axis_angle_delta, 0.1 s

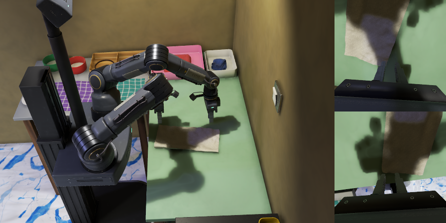R 309 162 69, -1 -15 -99, 6 -99 15, 24. L 563 155 70, 2 -11 -99, -9 99 -11, 24. Base. Camera 435 -1176 1368, -5 73 -68, 100 1 -6

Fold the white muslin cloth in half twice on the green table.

right position: -0.2 -2.3 0.5; rotation: 0.30 -0.04 0.95 8.7
left position: -2.6 0.6 0.7; rotation: 0.18 0.22 0.96 9.7; gripper: 2.7
base: 0.0 0.0 0.0
